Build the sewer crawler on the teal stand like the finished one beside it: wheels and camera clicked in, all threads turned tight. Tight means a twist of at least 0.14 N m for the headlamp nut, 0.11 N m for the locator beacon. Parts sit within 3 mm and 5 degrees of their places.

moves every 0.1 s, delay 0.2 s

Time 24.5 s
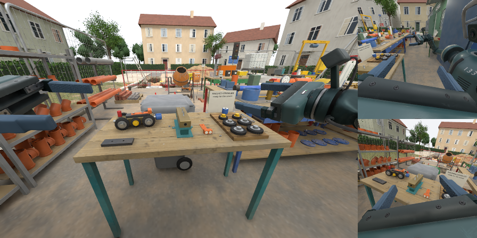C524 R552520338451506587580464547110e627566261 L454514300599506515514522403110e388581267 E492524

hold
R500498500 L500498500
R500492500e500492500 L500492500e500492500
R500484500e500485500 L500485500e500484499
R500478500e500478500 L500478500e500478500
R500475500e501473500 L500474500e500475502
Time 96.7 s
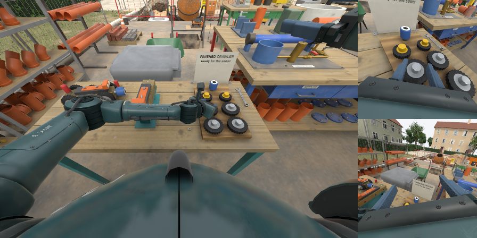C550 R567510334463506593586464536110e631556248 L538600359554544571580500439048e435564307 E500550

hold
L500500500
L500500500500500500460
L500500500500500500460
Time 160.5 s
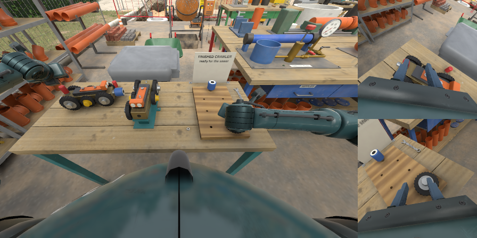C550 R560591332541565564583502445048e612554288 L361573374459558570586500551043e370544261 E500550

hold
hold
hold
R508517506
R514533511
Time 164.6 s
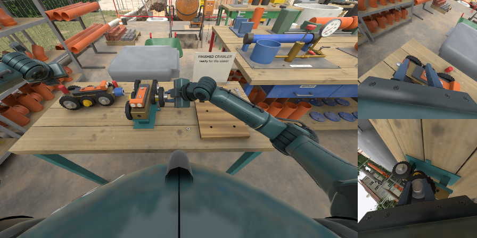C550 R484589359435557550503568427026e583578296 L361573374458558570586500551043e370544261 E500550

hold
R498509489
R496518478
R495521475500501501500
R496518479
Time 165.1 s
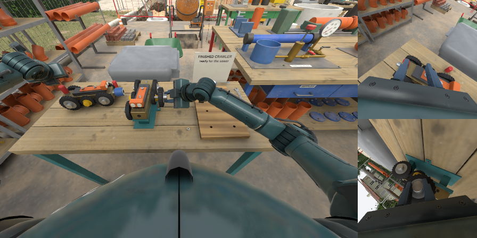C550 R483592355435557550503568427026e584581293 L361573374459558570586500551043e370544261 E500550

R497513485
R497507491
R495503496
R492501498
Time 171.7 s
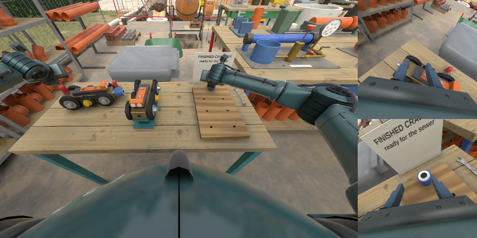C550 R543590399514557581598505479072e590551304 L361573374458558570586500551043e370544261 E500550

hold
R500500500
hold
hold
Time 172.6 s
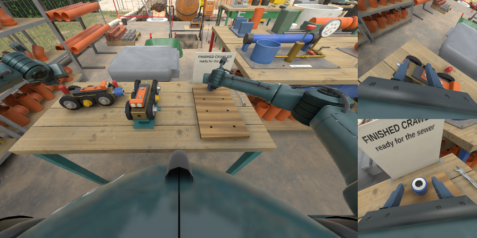C550 R547599405517555582598500480072e587556305 L361573374458558570586500551043e370544261 E500550

hold
R500500500500500500500
hold
R500499500500500500460
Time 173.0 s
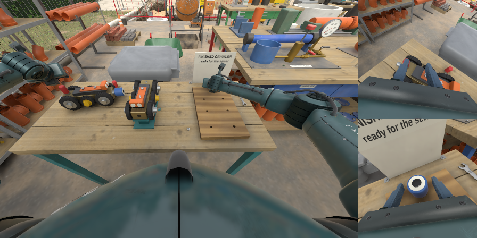C550 R548603407516555582598500481072e586557305 L361573374458558570586500551043e370544261 E500550

R500500500500500500460
R500500500500500500460
R500500500500500500460
R500500500500500500460
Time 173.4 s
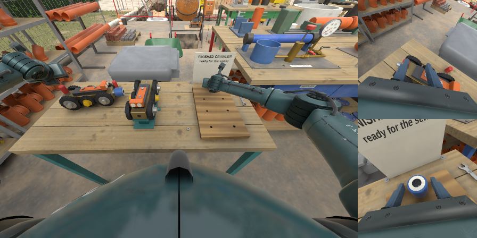C550 R548602407516555582598500481054e586557305 L361573374458558570586500551043e370544261 E500550

R500500500500500500460
R500500500500500500490
R500500500500500500490
R500500500500500500490
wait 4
R500486500e503489502
R499471499500501502500
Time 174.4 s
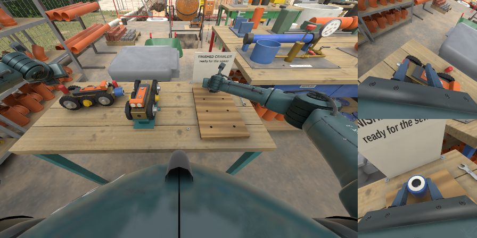C550 R548602407516555582598500481046e586557305 L361573374458558570586500551043e370544261 E500550

R492461491501504510500
R483464480501509519500
R473476470501515530500
R466491462501519539500
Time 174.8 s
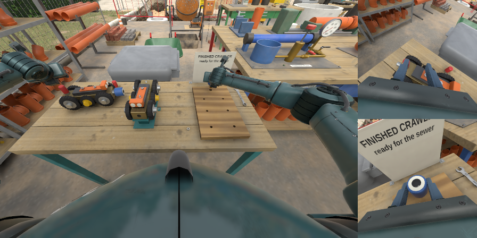C550 R545590404514556582597510476046e590551305 L361573374458558570586500551043e370544261 E500550

R464498459500521542500
R463498458498522542500
R462498457496523542500
R462498457495524542500
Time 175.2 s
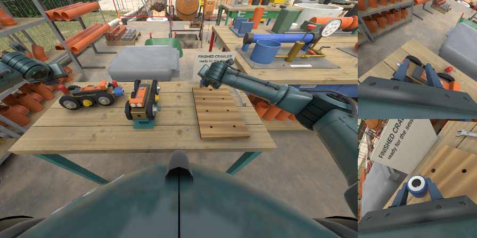C550 R531586387503561579566558453046e591559301 L361573374459558570586500551043e370544261 E500550

R463498458493524541500
R463498458492524541500
R462498457491525540500
R462497457489526539500
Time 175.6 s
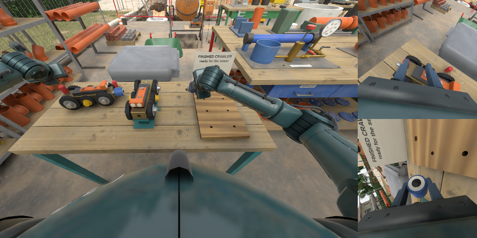C550 R514585366488567573494573432046e586572298 L361573374458558570586500551043e370544261 E500550

R463497457487526538500
R464497457486526537500
R463497457484526536500
R463497458483526535500e457528479
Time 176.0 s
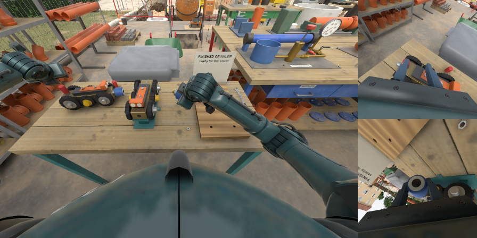C550 R498584347476570567433538436046e572587293 L361573374458558570586500551043e370544261 E500550

R463497458482527534500e455526475
R464497458481527533500
R467497460481525530500
R471497465483521526500
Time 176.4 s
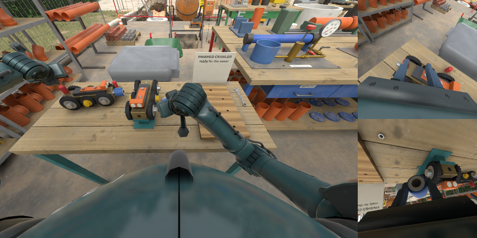C550 R482583329464572559408481467046e551598282 L361573374458558570586500551043e370545261 E500550

R479498475487515519500
R488499486492509511500e488503490
R495499494497504505500e498500500
Re501500502
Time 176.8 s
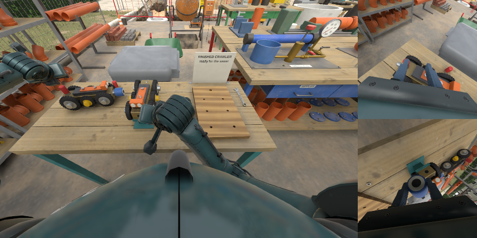C550 R473583318457573554412452495046e539603272 L361573374458558570586500551043e370545261 E500550

hold
R500499500
R498501500
R489509500e506498506
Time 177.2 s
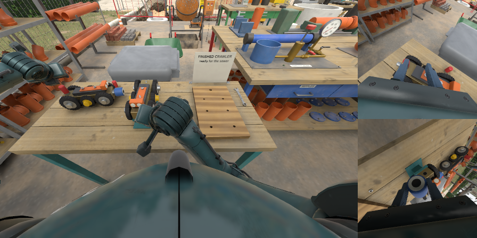C550 R473582317456572554414450497046e539603272 L361573374459558570586500551043e370544261 E500550

R479518499e506498506
R476522500e500500499
R475521499500500500500e495501495
R476520498e496499500
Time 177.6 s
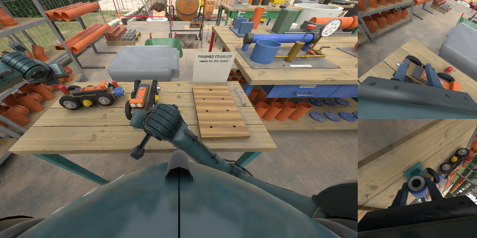C550 R464590317457572554413450497046e540602273 L361573374458558570586500551043e370544261 E500550

R479518499e500496506
R486512500e500497506
R493506500e499499502
R497502504
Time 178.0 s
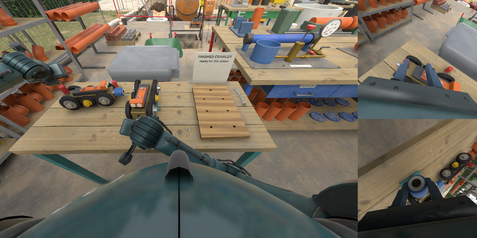C550 R456597317457572554413450497046e539601274 L361573374458558570586500551043e370544261 E500550

R499500508
R500499508
R500499506
R500499504
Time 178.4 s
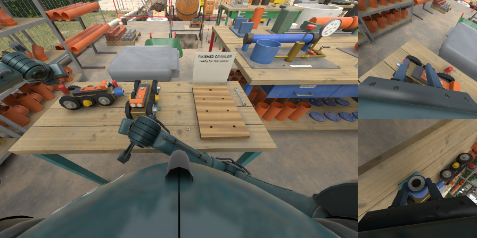C550 R455597319457572554413450497046e539601275 L361573374458558570586500551043e370544261 E500550

hold
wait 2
R500500500
R499501500
R499501501
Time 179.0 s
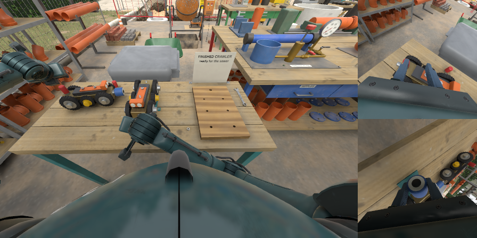C550 R455597320457572554413450497046e539601275 L361573374458558570586500551043e370544261 E500550

R500500502
R500499504
R500499505
R500499506
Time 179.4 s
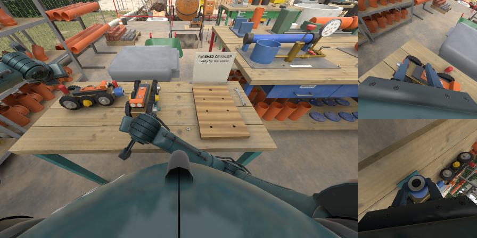C550 R455598321457572554413450497046e539600276 L361573374458558570586500551043e370544261 E500550

R500499506
R500500506
R500500506
R500501506
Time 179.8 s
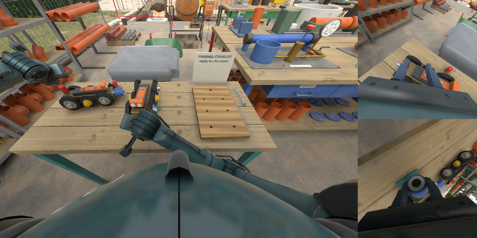C550 R455598323457573553413450497046e539600277 L361573374458557571586500551043e370544261 E500550

hold
hold
R500501500
R500501496
R500500495
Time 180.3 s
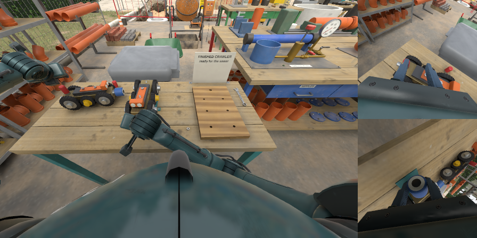C550 R455598323456572554413450497046e539600276 L361573374458558570586500551043e370544261 E500550

R500500497
hold
hold
R499500500
R499501500
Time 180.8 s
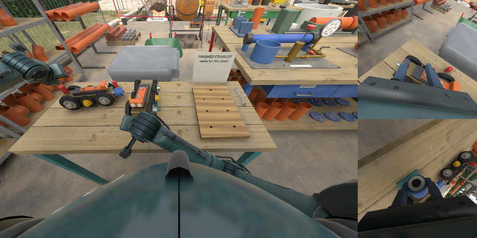C550 R455598322457572554413450497046e539600276 L361573374458558570586500551043e370544261 E500550

R499501500
R499501501
R500500505
R500500508
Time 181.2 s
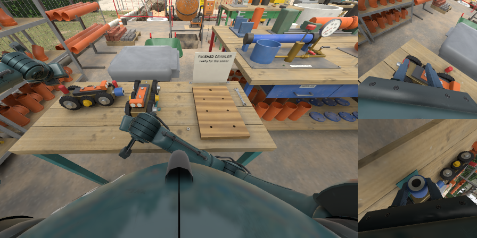C550 R455598322457572554413450497046e539601276 L361573374458558570586500551043e370544261 E500550

R499501508
hold
hold
R500501500
R500500497
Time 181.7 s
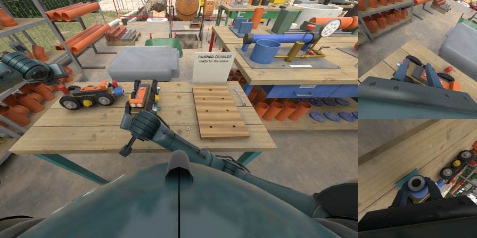C550 R455598323457572554413450497046e538600276 L361573374458557571586500551043e370545261 E500550

R500499499
R500499503
hold
hold
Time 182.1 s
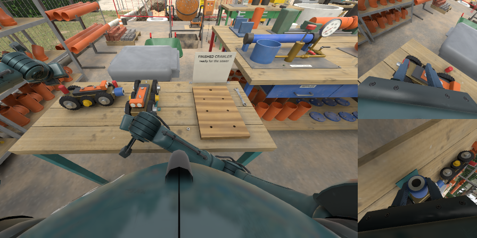C550 R455598323457572554413450497046e538600276 L361573374458558570586500551043e370544261 E500550

R500499509502501500500
R500499515503502500500
R500499519503502500500e502495508
R500499521504502501500
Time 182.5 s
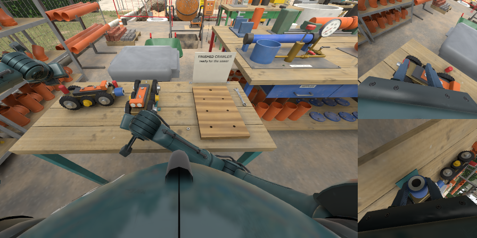C550 R455598324457572554413450497046e538600277 L361573374458557571586500551043e370544261 E500550

R500499522
R500499516
R500499509503501501500
R500499501502500501500
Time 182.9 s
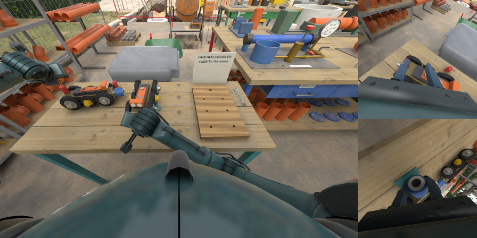C550 R455598326457572554413450498046e538599278 L361573374458557571586500551043e370545262 E500550

R500499496501500500500
R500499493
R500499492500500500500
hold
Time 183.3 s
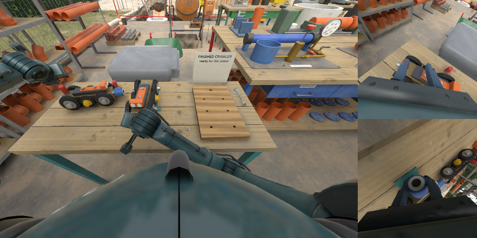C550 R455598325457572555413450498046e539600276 L361573373459558570586500551043e370544261 E500550

hold
R500499492499499500522 L523496494500494492487
R501498489 L547493489500489483500
R506491479500499499500 L557491488500486480500
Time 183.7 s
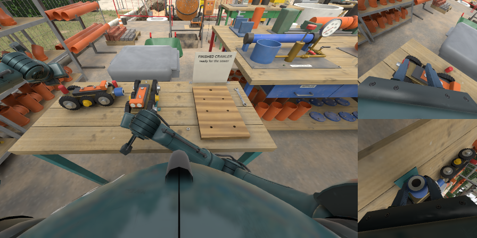C550 R455598324457572554413450497050e539600276 L364573373459560569584496554041e371545262 E500550

R511486473502498497500 L555493488500485480500
R526485485508490488500e518496513 L555494488500484481500
R542488504515482479500e536488528 L556494488499484482500
R550491517518477473500e546482533 L557496489498484482500
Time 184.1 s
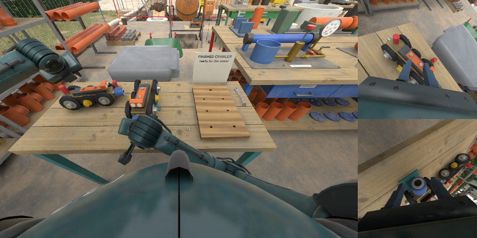C550 R461593316459572556410457488068e542600278 L389570368464571561566473570030e374546270 E500550

R551492521517476471500e549477531 L556497488498483482500
R550492522516476471500e551473527 L555498488498482483500
R550492523516477471500e552470522 L556498488498482484500
R551493523515477470500 L556499488497481484500e528503530
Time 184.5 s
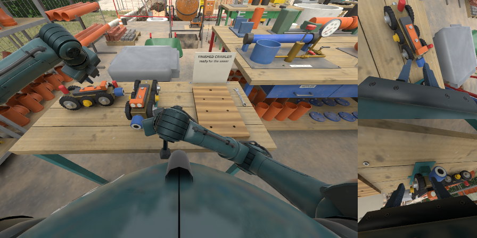C550 R482589324468572562413503451068e563591291 L413568363470581551537461584030e382548282 E500550

R551493522514477469500 L555500488497481485500e527493528
R550492522513477468500 L555501488497480485500e525484525
R550492522512477468500 L556500487496480486500e527481524
R550492522510477467500 L556500487496480487500e528479522
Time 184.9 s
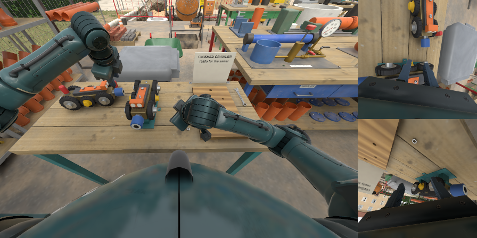C550 R504585334478570568447550431068e586576296 L438568358476589540502459591030e394545294 E500550

R551492522509478467500 L556501488496479487500e531477521
R551492521509478467500 L555501488495479487500
R550492521508478466500 L555501487495479488500
R550492521506479466500 L556501487494478489500
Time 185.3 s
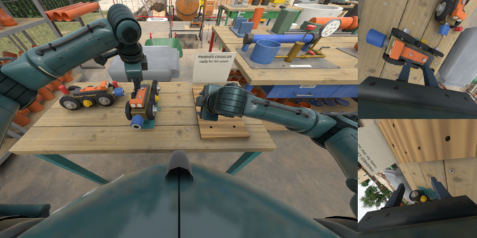C550 R526582344488567573503574433068e606560291 L462569353484595528467468589030e407538304 E500550

R551491522505479465500 L556500488494478490500
R551492521505479465500 L556500488494478491500
R550492521504479465500 L555502487494478492500
R550491521502480464500 L554507488493478492500
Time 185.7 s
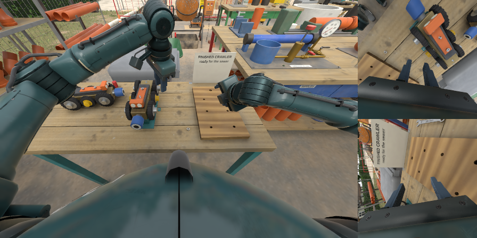C550 R548579353499564577559562449068e618549282 L487569347491599515436483575030e427540311 E500550

R550491521501481464500 L551514489493479493500
R546493519501482466500 L540529491495484495500
R540494517500484470500 L528542494497489497500e508484501
R528495512500489479500 L516551496498494498500e497486501
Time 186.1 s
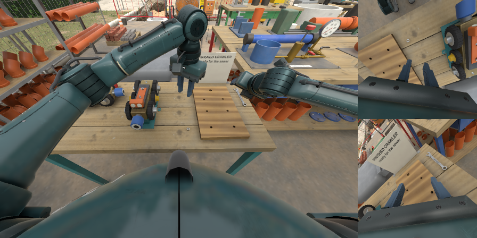C550 R569575362509560580594522473068e625543273 L508576343498600503416496553030e444545312 E500550

R517496507500494487500 L506552499499496498500e500511500
R507498503 L506552498499498499500e504525498
R502500501 L505544500499498499500
R500500500500500500500 L503530499
